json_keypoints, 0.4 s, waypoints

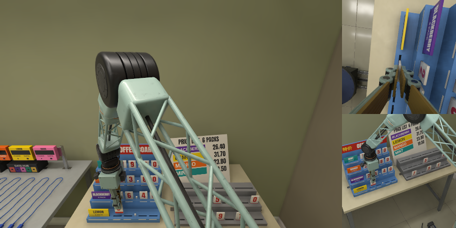R 692 494 116, 0 -2 -100, 100 0 0, 4. Base. Camera 73 210 857, 94 0 -34, 0 -100 0
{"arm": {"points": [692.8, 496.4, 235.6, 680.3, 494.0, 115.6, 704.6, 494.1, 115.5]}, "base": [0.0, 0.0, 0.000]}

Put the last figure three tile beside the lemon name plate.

{"arm": {"points": [691.8, 505.1, 220.9, 681.6, 505.7, 100.9, 701.6, 505.8, 100.9]}, "base": [-0.3, 0.1, 0.000]}
